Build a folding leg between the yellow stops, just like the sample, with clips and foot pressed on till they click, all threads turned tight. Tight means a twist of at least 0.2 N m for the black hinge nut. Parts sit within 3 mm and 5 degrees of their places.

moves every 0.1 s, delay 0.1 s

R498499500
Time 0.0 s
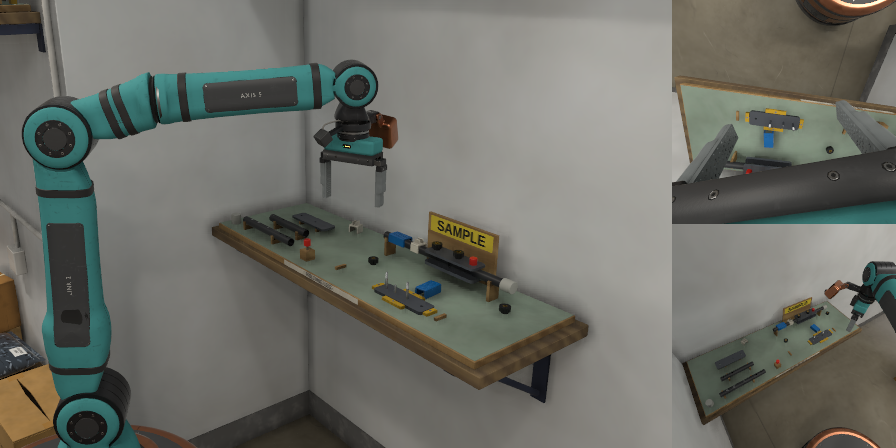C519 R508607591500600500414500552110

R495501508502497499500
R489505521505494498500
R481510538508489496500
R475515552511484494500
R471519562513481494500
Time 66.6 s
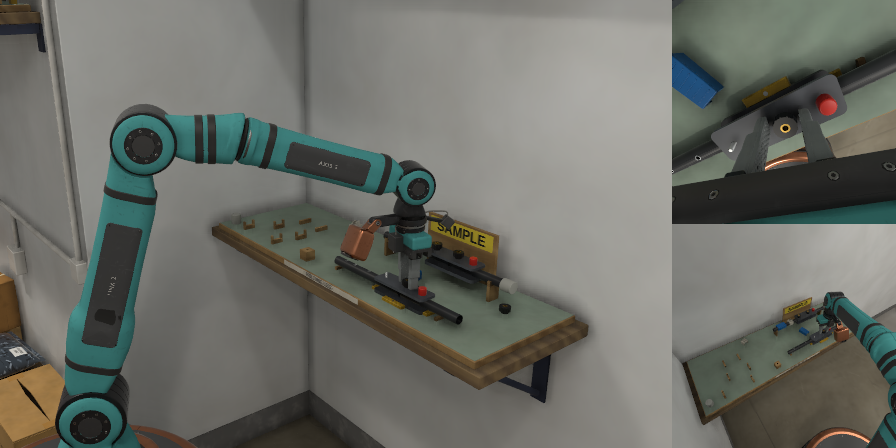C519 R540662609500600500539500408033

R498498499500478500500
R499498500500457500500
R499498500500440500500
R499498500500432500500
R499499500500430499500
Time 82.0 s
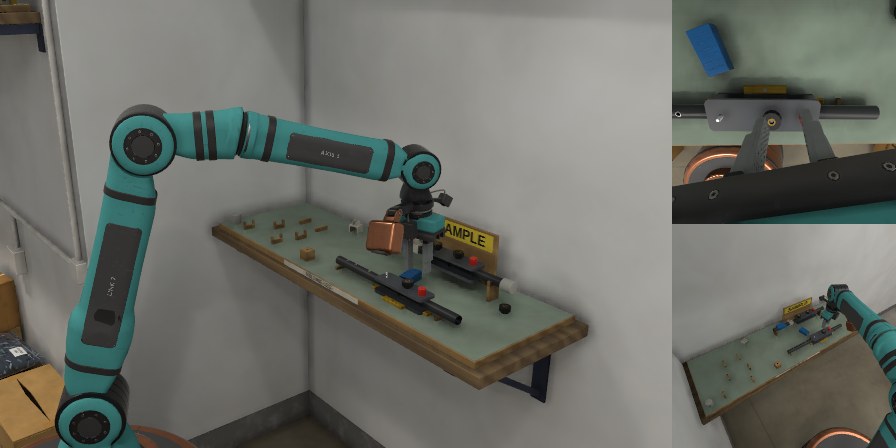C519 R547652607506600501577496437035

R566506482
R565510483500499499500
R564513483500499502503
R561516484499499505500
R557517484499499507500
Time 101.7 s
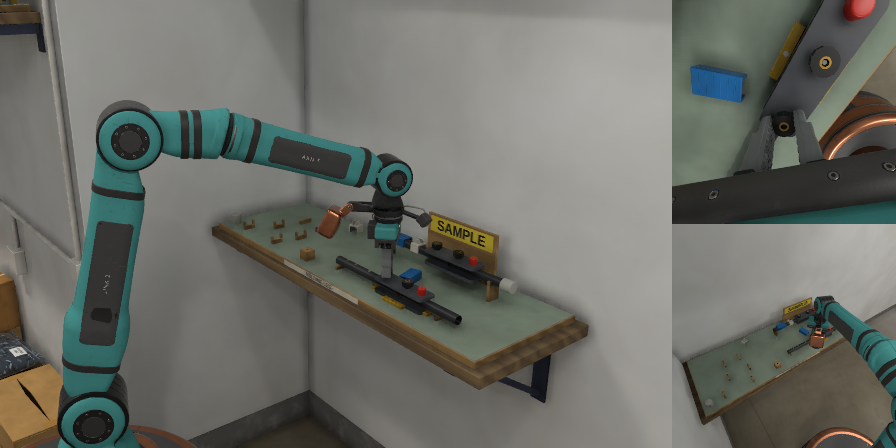C519 R529662623500600501481501402022

R499498500500544500500
R499498500500561500500
R499499500500569500500
R499499500500572500500
R499499500501574500500
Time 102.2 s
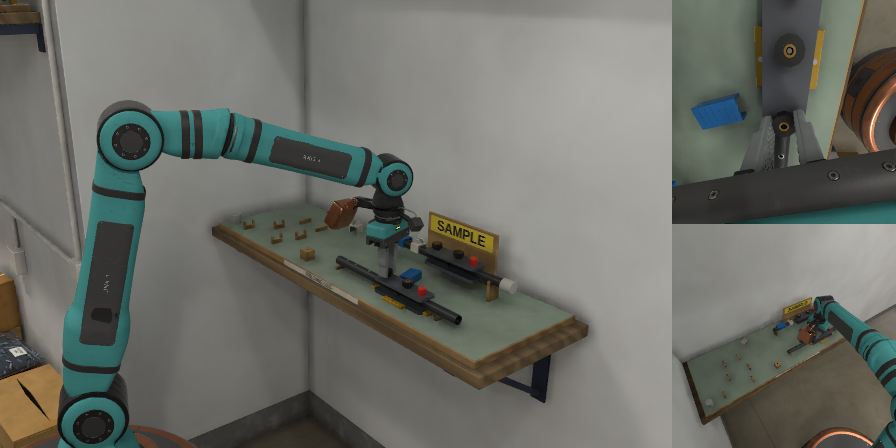C519 R529661623500600500433500426022

R499499500501574500500
R499499500501574500500
R499499500500574499500
R499499500500574499500
R499499500500574499500
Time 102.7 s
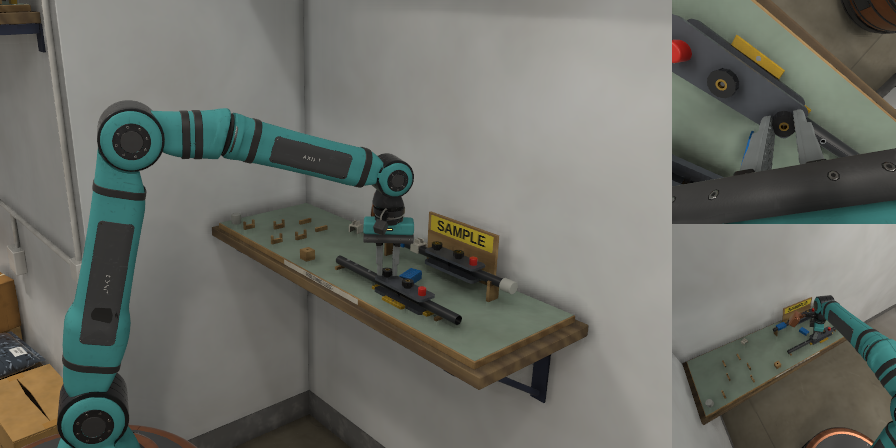C519 R529662623500600500403500526022

R499499500500574500500
R499499500500574500500
R499499500500574500500
R499499500500574500500
R499499500500574500500
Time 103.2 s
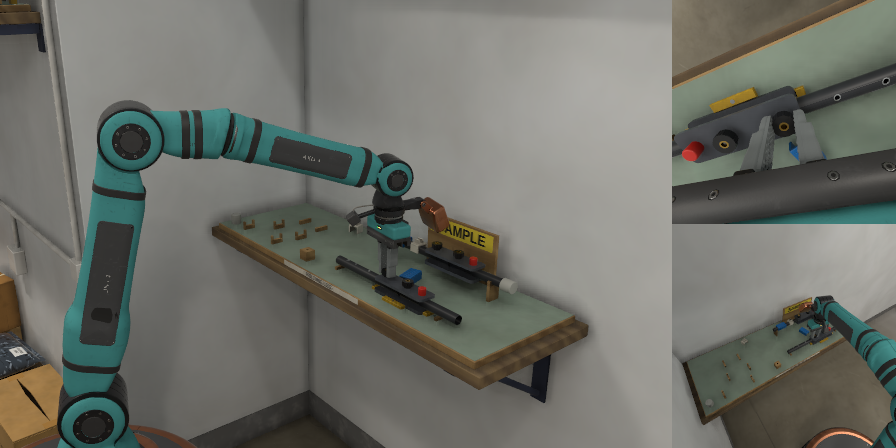C519 R529662623500600500461500592022

R499499500501574500500
R499499500501574500500
R499499500500574500500
R499498500500574500500
R499499500500574500500
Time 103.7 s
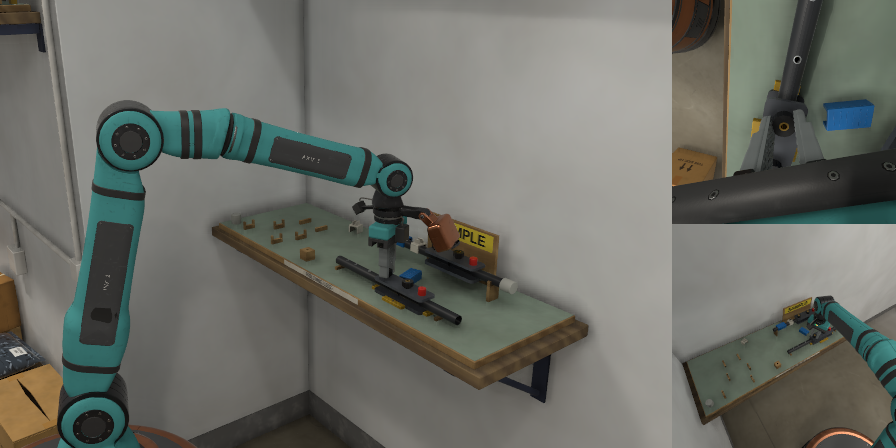C519 R529662623500600500556500583022

R499499500500574500500
R499499500500574500500
R499499500500574500500
R499499500501573500500
R499498500501573500500
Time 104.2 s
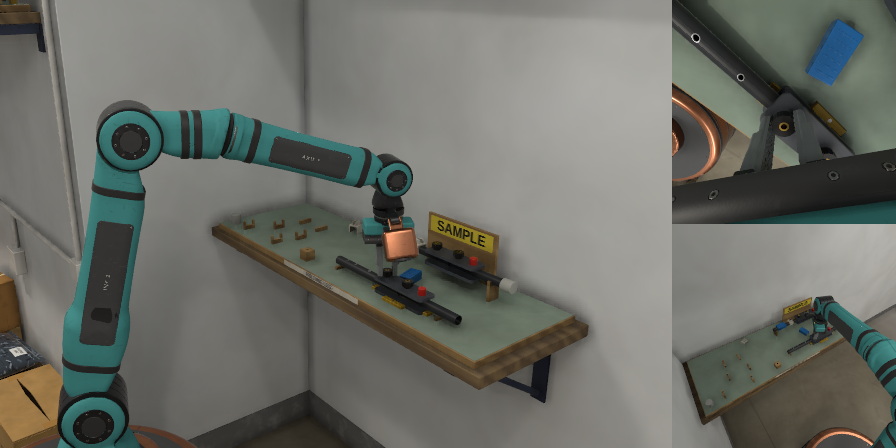C519 R529662623500600500600500498022

R499498500501574500500
R499499500501570500500
R499499500501552500500
R499498500501530500500
hold
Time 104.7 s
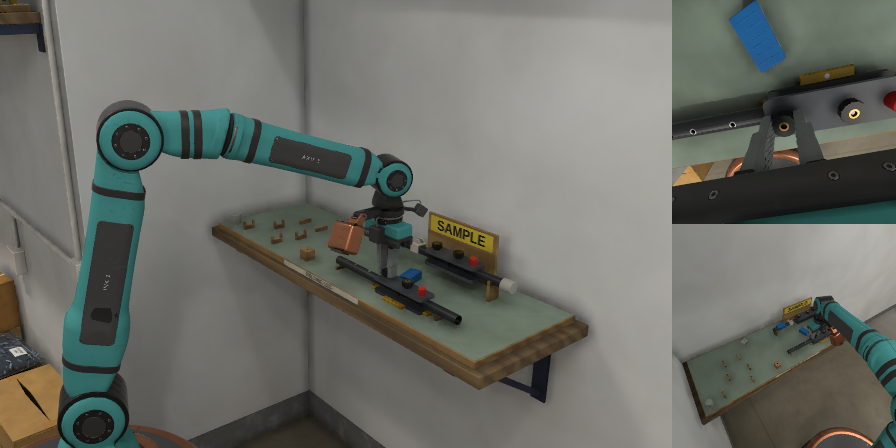C519 R529662623500600500553500415022

hold
hold
hold
R499498500500500500511
hold
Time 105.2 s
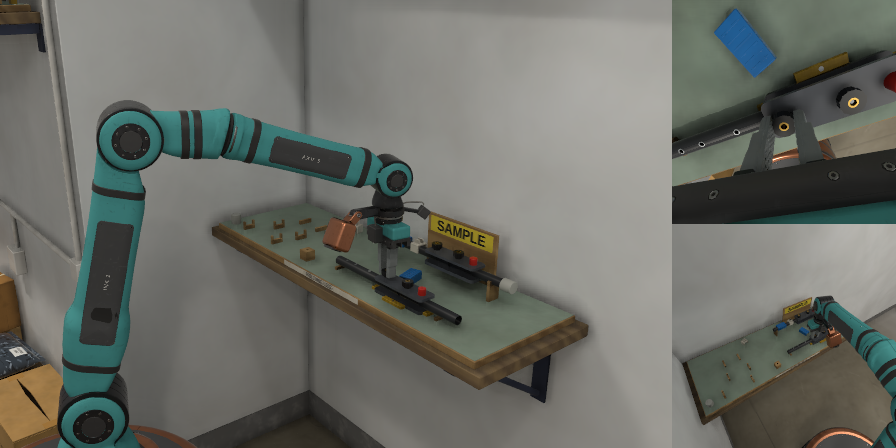C519 R529662623500600500547500412023

hold
hold
R499499499500497500500
R499499499500478500500
R499499500500457500500
R499499500500440500500
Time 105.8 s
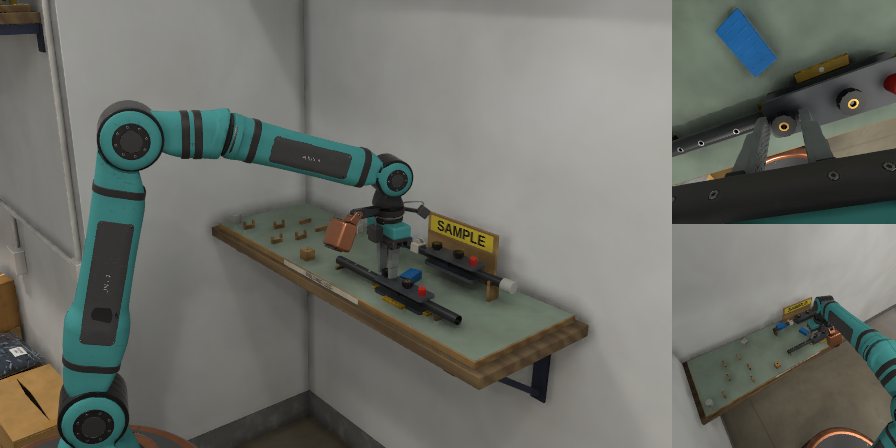C519 R529662623500600500552500414033

R498499500500432500500
R498499500500429499500
R498498500500427499500
R499498500500427499500
R499498499500427499500
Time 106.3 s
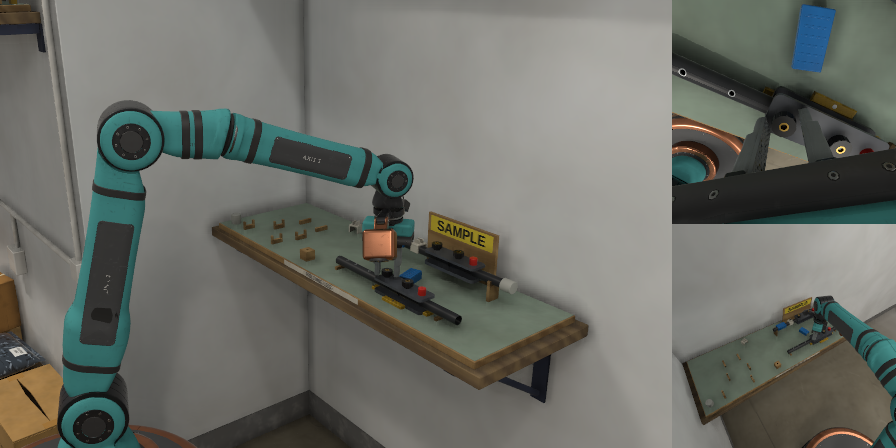C519 R529662623500600500599500484033

R499499499500428499500
R499499499500428499500
R499498500500428499500
R499498500500427500500
R499498500500427500500
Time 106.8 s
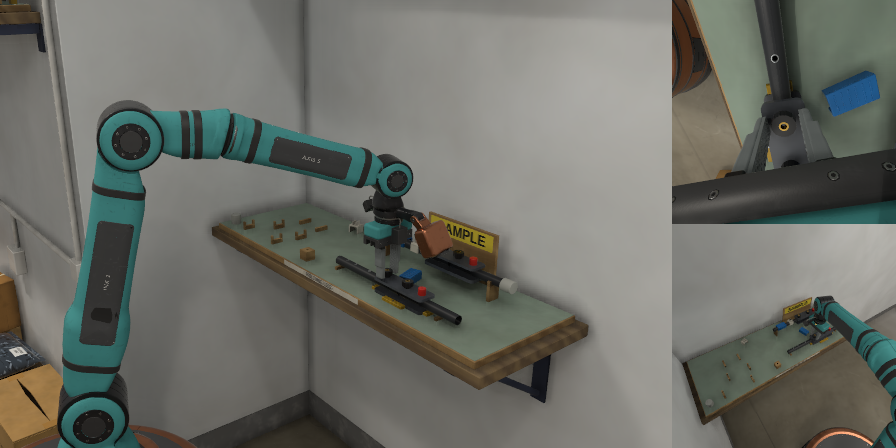C519 R529662623500600500560500580033

R499499500500427500500
R499499500500428499500
R498499499500428499500
R498498499501428499500
R498498499500427500500
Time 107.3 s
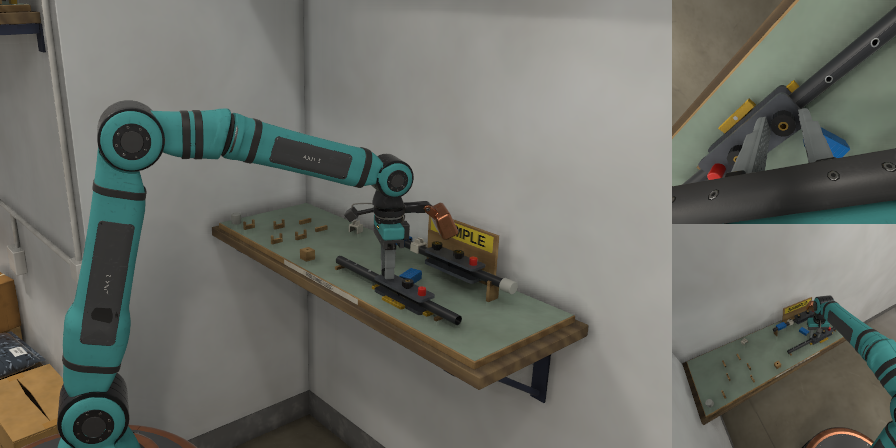C519 R529662623500600500467500594033

R499498500500427500500
R499498500500427500500
R499498500500428500500
R499498499500428500500
R499499499500428500500
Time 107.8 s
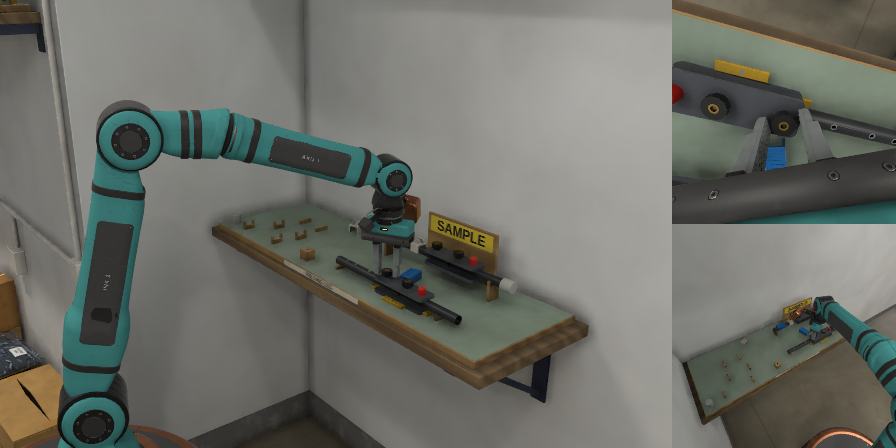C519 R529662623501600500403501525033

R499499500500427500500
R499499500500427500500
R499498500500427500500
R499498500500428500500
R499498500499430500500
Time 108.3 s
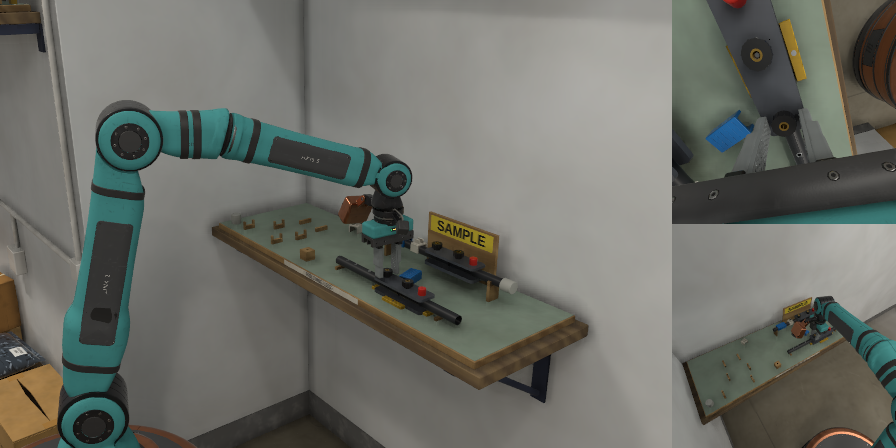C519 R529662623501600501426501433033

R499499500499444500500
R499499500499460500500
hold
R499498499500490500500
hold
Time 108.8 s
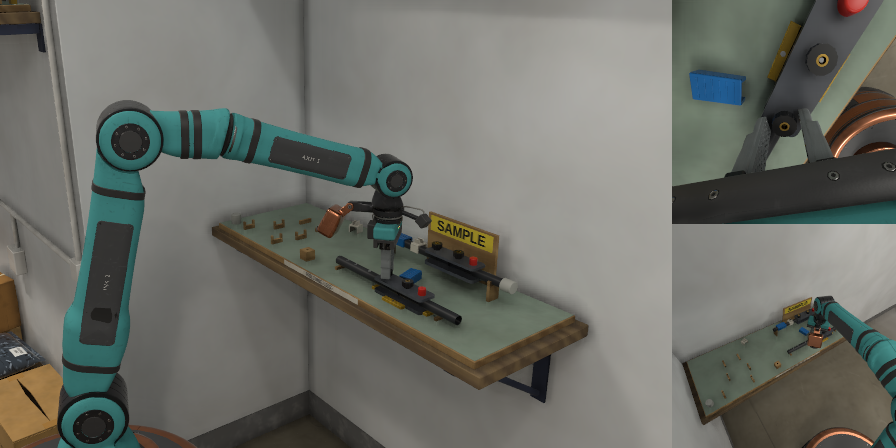C519 R529662623501600500478501403033

R499498499500499500467
hold
R499499500
hold
R499499500500504500500
R499499500500522500500
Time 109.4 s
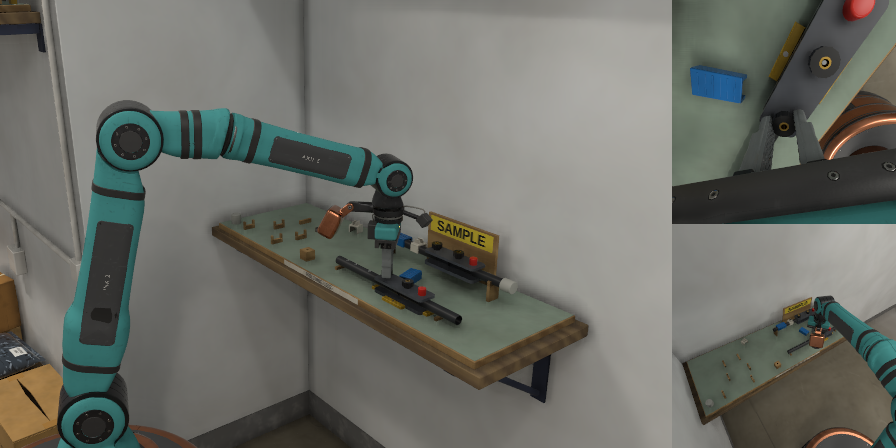C519 R529662623500600500481501402023

R499499500500544500500
R499499500500561500500
R498499500500570500500
R498499500501572500500
R498499500501574500500
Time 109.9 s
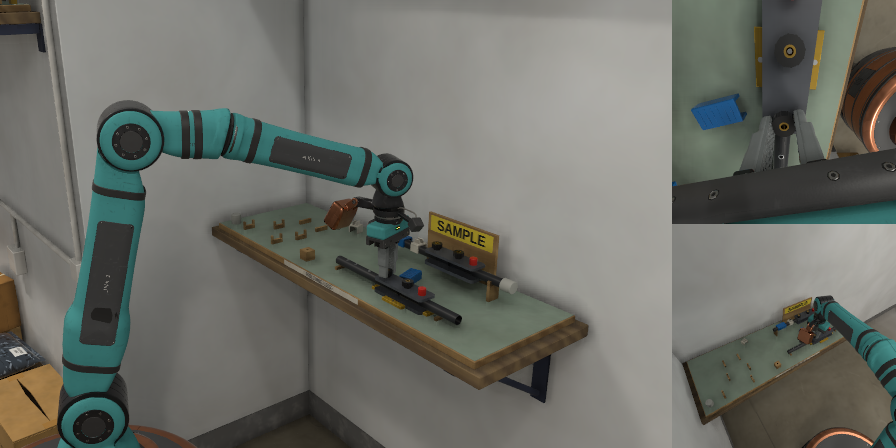C519 R529662623500600500433500426023

R499499500501574500500
R499499500501574500500
R499499500500574500500
R499499500500574500500
R499499500500574500500
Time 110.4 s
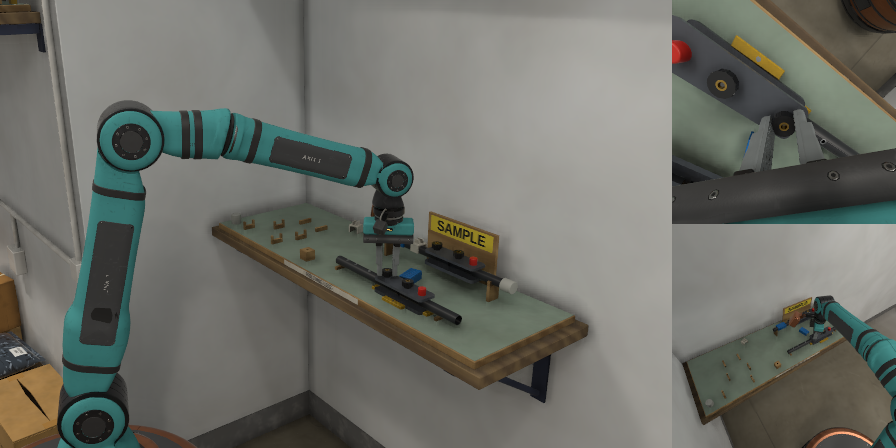C519 R529662623500600500404500526023

R499499500500574499500
R499499500500574499500
R499499500500574499500
R499499500500574500500
R499499500500573500500
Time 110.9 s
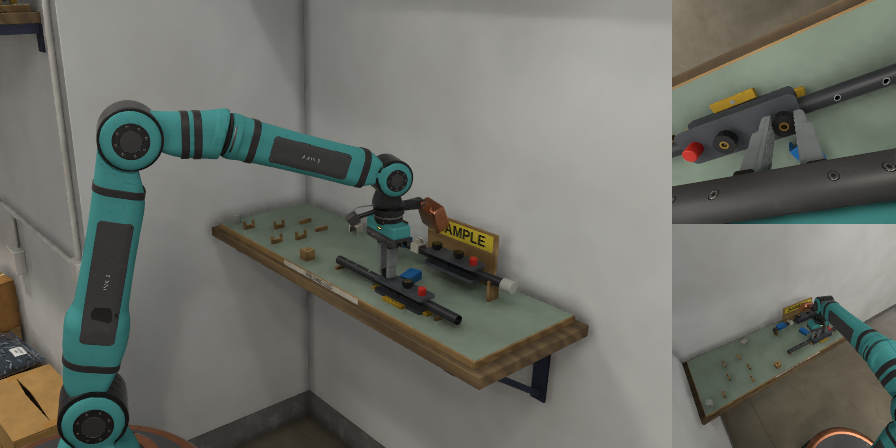C519 R529662623500600500461500592023

R499499500500573500500
R499499500500574500500
R499499500500574500500
R499499500500574500500
R499499500500574500500
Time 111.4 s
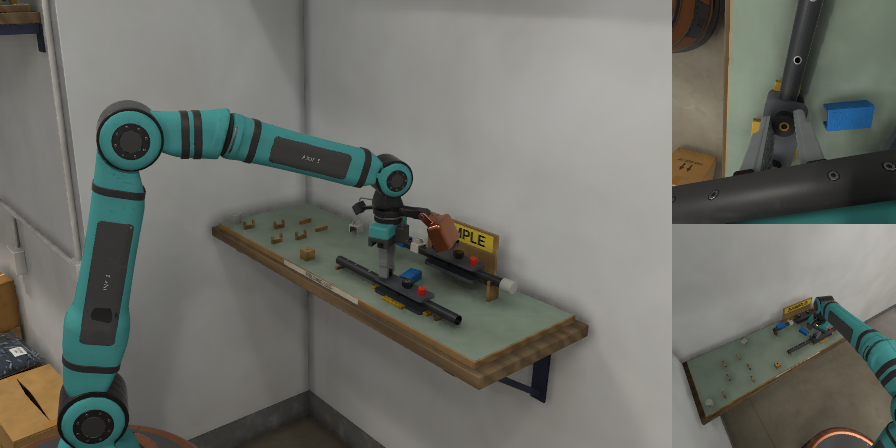C519 R529662623500600500564500577023

R499499500500574500500
R499499500500574500500
R499499499500574500500
R499499499500574500500
R499499499500574500500
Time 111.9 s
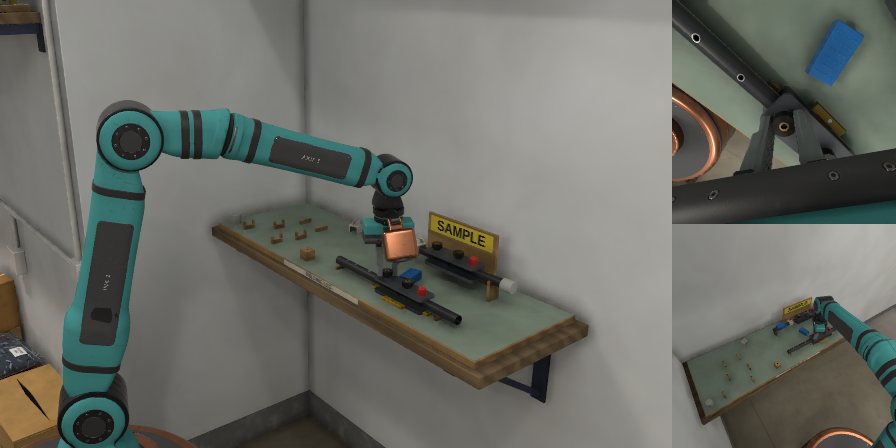C519 R529662623500600500599500488023

R499499499501574500500
R499499500501570500500
R499499500501552500500
hold
hold
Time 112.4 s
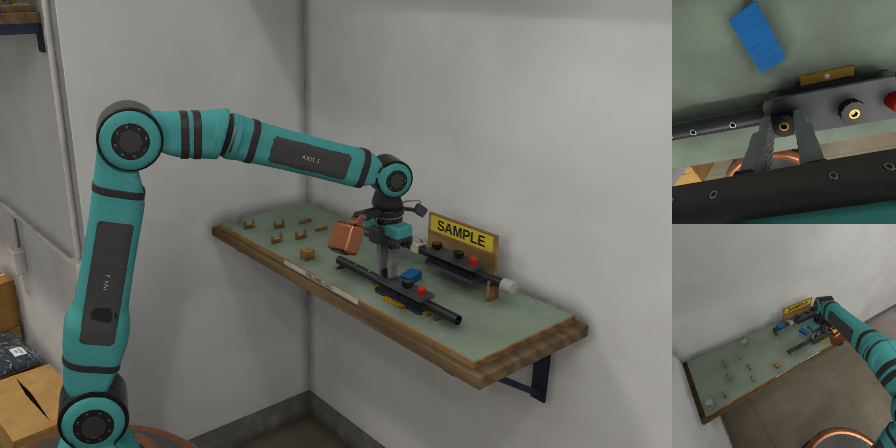C519 R529662623501600500553500415023

hold
hold
hold
R499499500500500500510
hold
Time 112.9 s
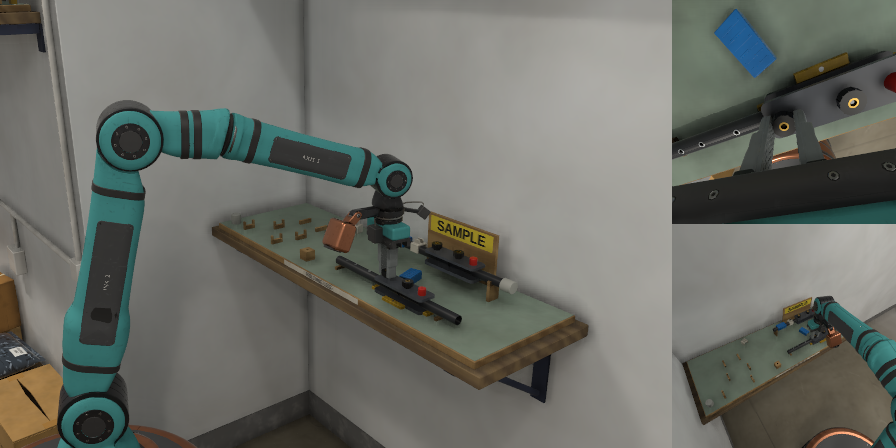C519 R529662623501600500548500412025

hold
hold
R498498499500497500500
R498498499500479500500
R499498499500457500500
R499499500500440500500
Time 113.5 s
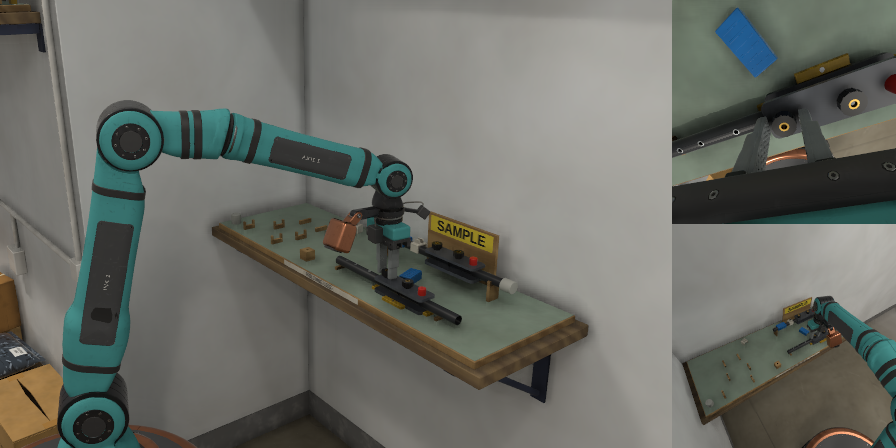C519 R529662623500600500556500417033

R499499500500431500500
R499499500500428500500
R499498500500427499500
R499498500500427499500
R499498500500428499500
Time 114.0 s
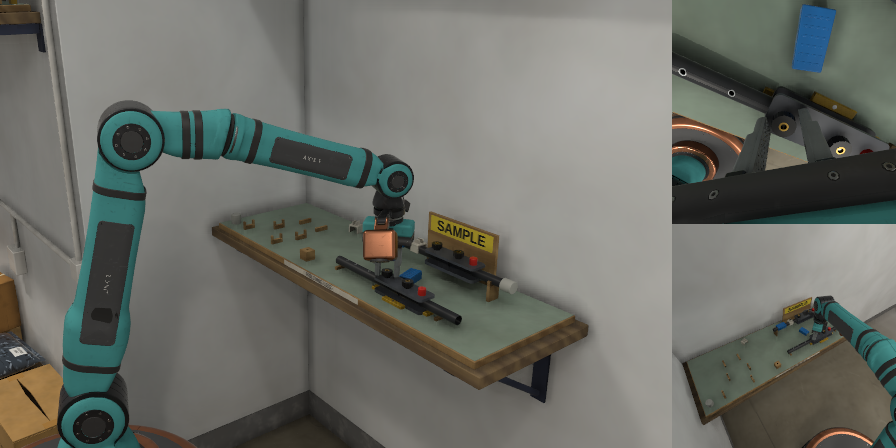C519 R529662623500600501600500495033

R498499499500428499500
R498499499500428499500
R498499499500427499500
R499498500500427499500
R499498500500427499500
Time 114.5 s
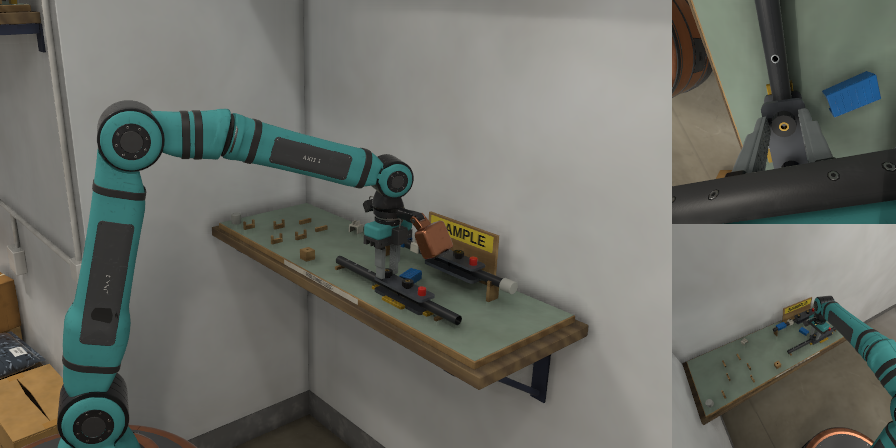C519 R529662623500600500568500574033

R499498500500428499500
R499499500500428499500
R499499499500428500500
R499499499500428500500
R499498499500427500500
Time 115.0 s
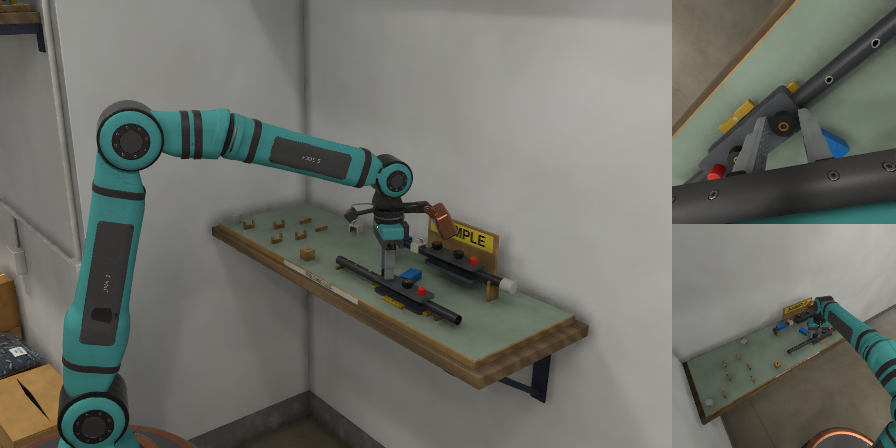C519 R529662623500600500467500594033

R499498500501427500500
R499498500500427500500
R499499500500428500500
R499499500500428500500
R499498500500428500500
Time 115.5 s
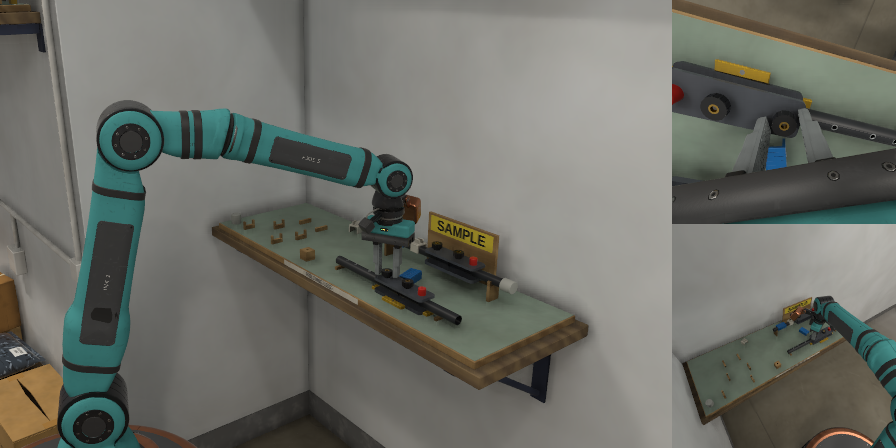C519 R529662623501600500403501525033

R499498499500427500500
R499498499500427500500
R499499499500427500500
R499499500500428500500
R499499500499431500500
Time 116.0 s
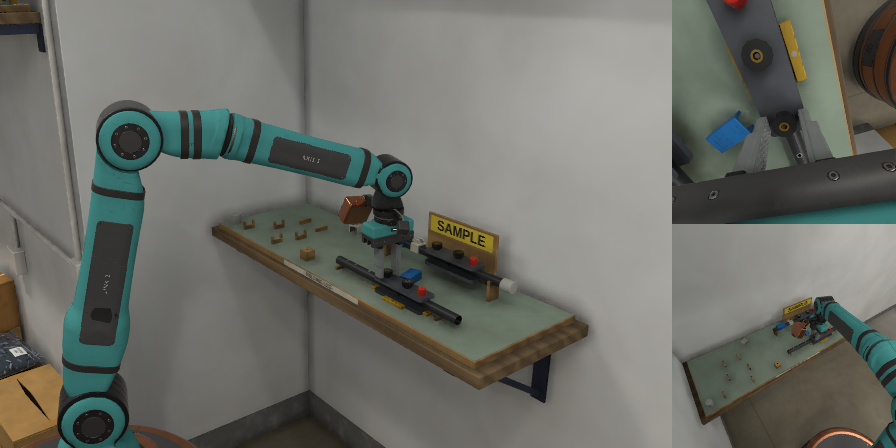C519 R529662623501600500419501441033

R498498500499444500500
R498498500499460500500
R498498500500478500500
hold
hold
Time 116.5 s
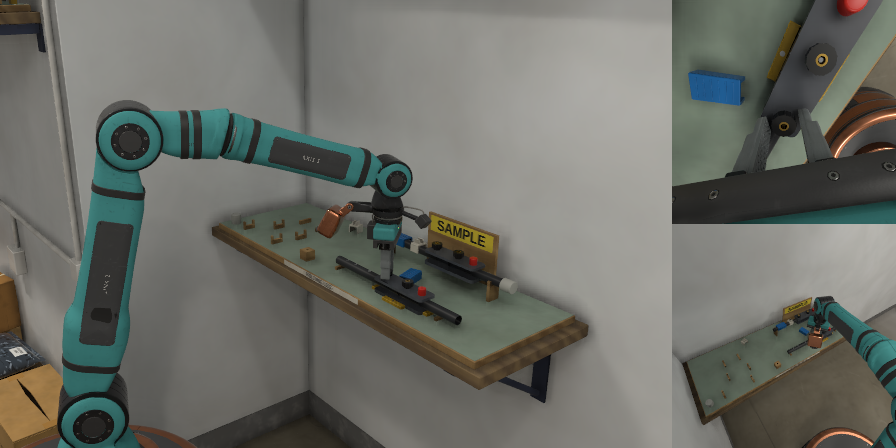C519 R529662623501600500479501402033

R499499500500499500467
hold
hold
hold
R499499500500504500500
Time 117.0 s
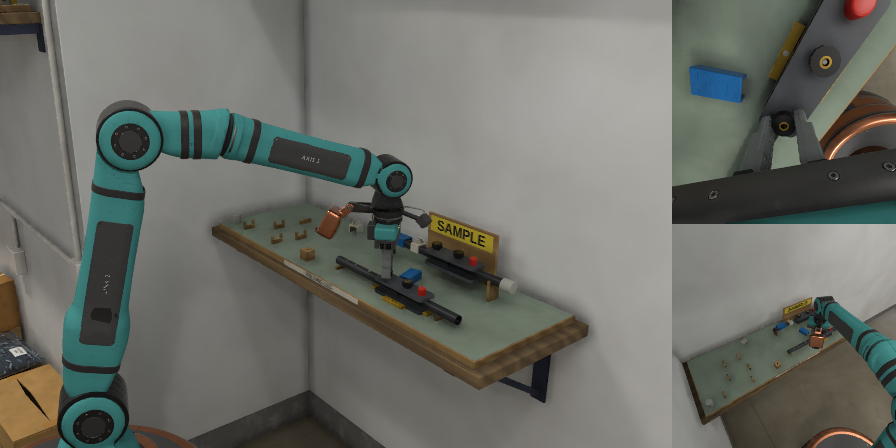C519 R529662623500600501481501402023

R499499500500522500500
R499499500500544500500
R499499500500561500500
R499499500500570500500
R499499500500573500500
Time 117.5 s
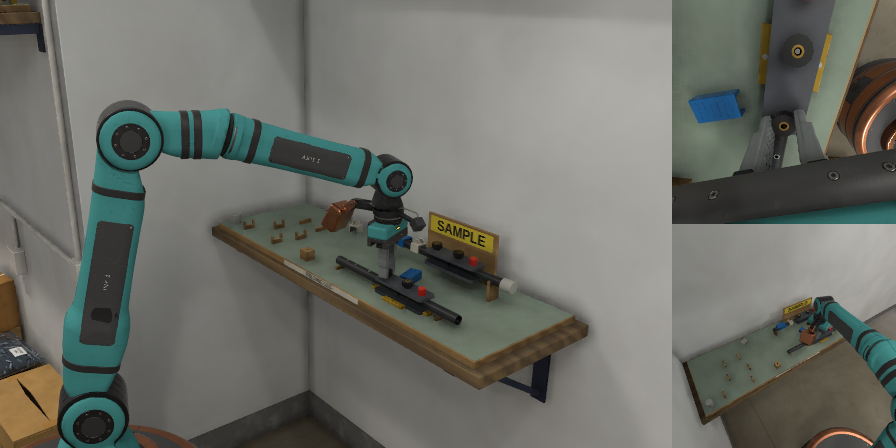C519 R529662623500600500433500426023

R499499499501574500500
R499499499501574500500
R499499499501574500500
R499499500500574500500
R499499500500574500500
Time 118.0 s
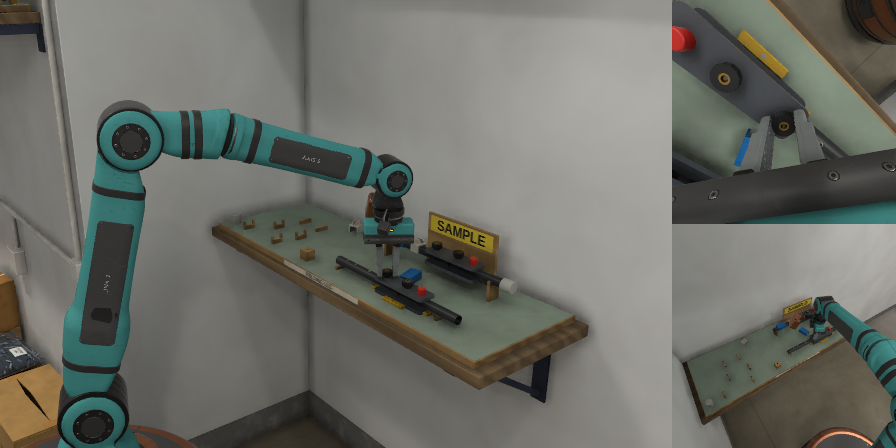C519 R529662623500600500400500507023

R499499500500573500500
R499499500500573500500
R499499500500574500500
R499499500500574500500
R499499500500574500500
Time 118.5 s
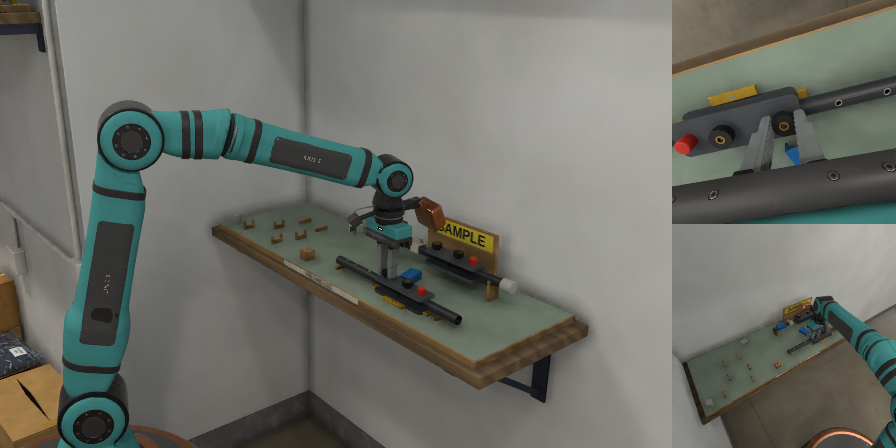C519 R529662623500600500460500592023

R498499500501574500500
R499499500501574500500
R499499500500574500500
R499499500500574500500
R499499500500574500500
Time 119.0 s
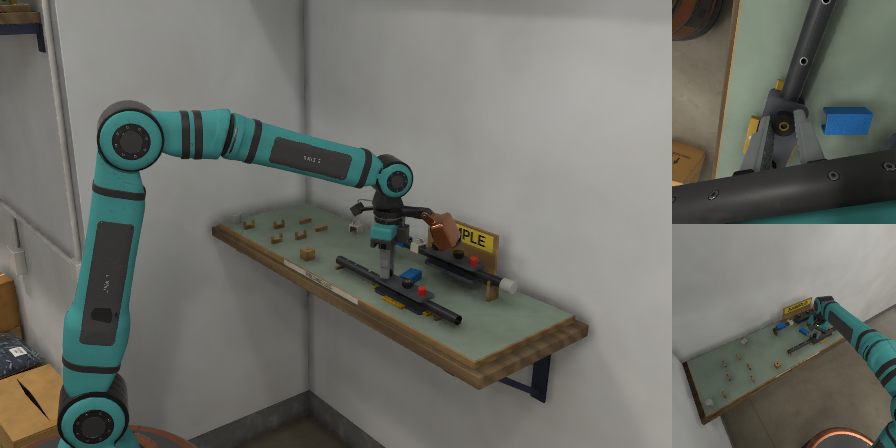C519 R529662623500600500547500588023

R499499500500574500500
R499499500500574500500
R499499500500574500500
R499499500500574500500
R499499500500574500500
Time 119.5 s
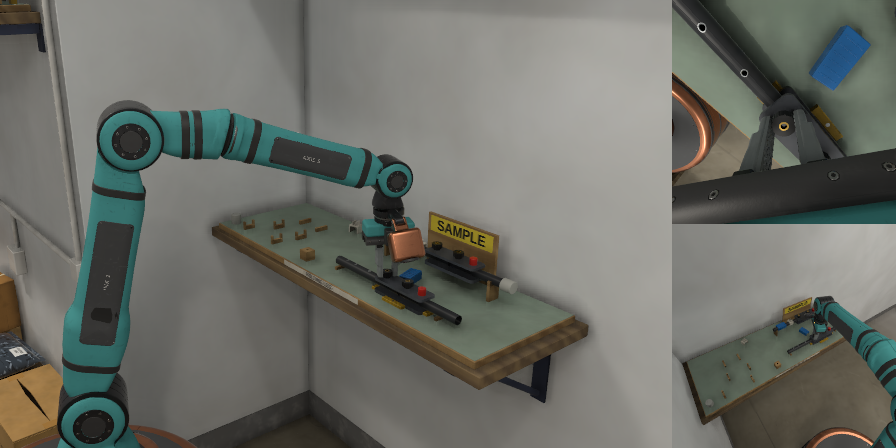C519 R529662623500600500600500498023

R499499500501574500500
R499499500501574500500
R499499500501570500500
R499499500500551500500
R499499500500530500500
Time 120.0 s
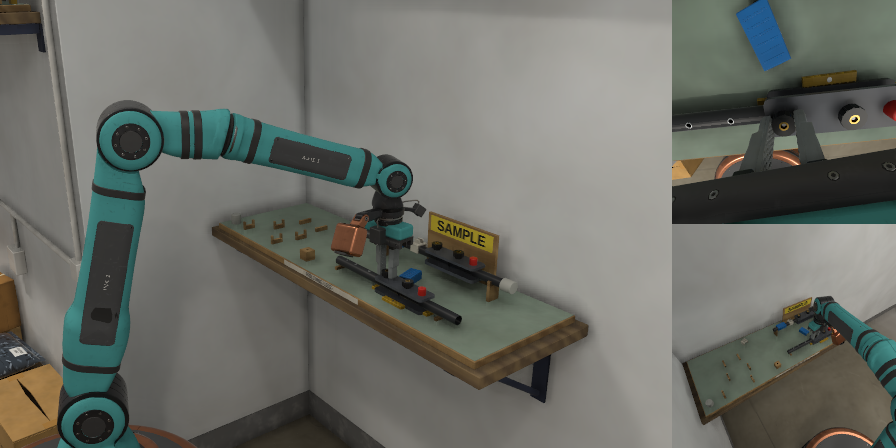C519 R529662623500600500556500417023

hold
hold
hold
hold
R499499500500500500510
hold
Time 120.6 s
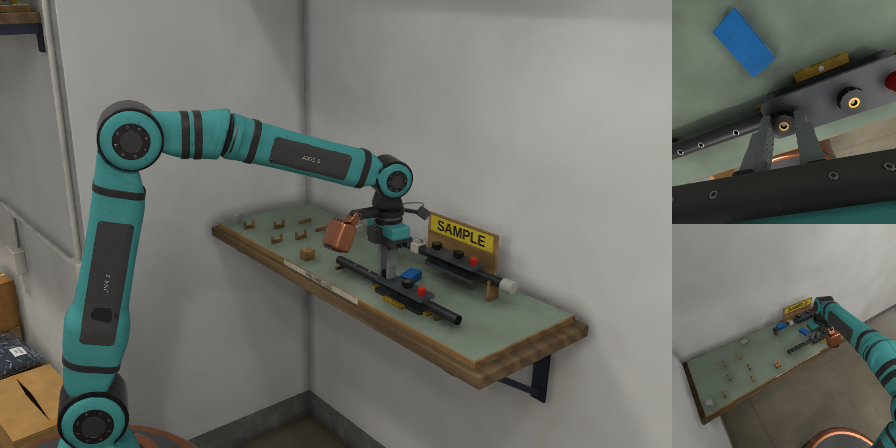C519 R529662623500600500547500412023

hold
hold
R499498500501496500500
R499498500500478500500
R499498500500456500500
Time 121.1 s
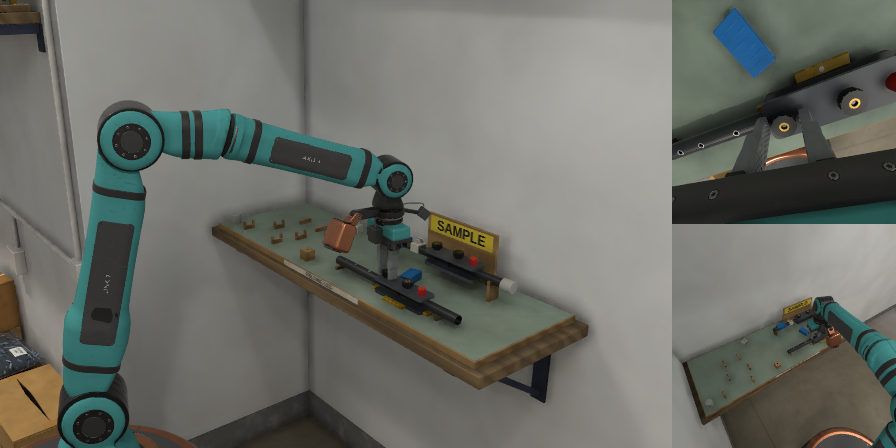C519 R529662623500600500548500412033

R499498499500439499500
R499498499500430499500
R499498499500427499500
R498499500500426500500
R498499500500426500500
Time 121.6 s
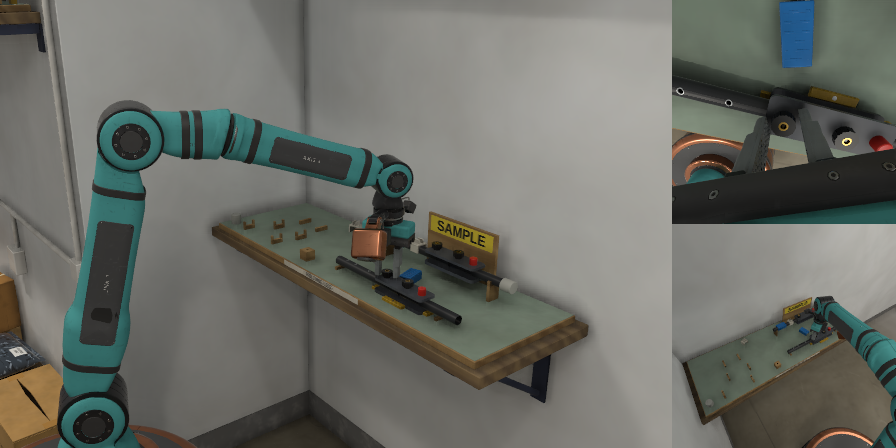C519 R529662623500600500597500476033

R498499500500427499500
R499498500500427499500
R499498500500427499500
R499498500500426499500
R499499500500426499500
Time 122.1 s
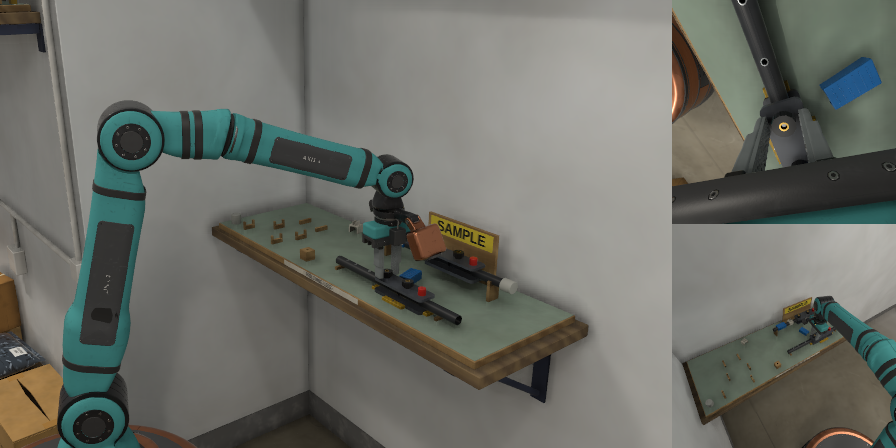C519 R529662623500600500573500569033

R499499499500426499500
R499499499500426499500
R499498499500426500500
R499498500500427500500
R499498500500427500500
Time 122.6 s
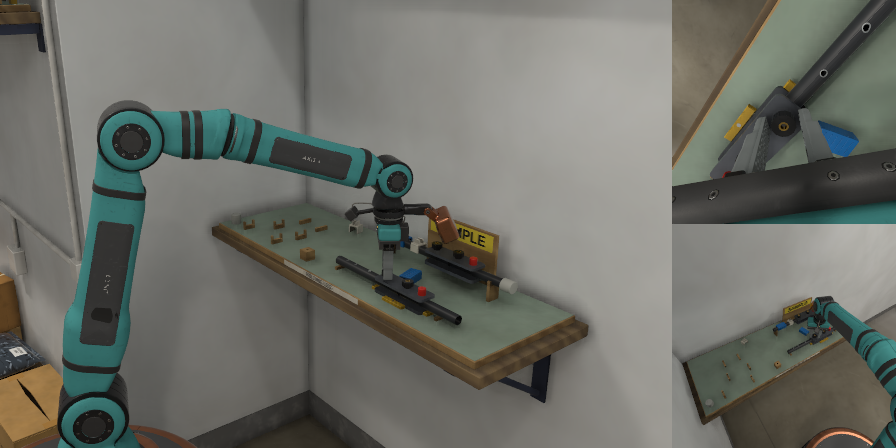C519 R529662623500600500481500598033

R499499500501427500500
R498499499501426500500
R498498499501426500500
R499498499500426500500
R499498500500426500500
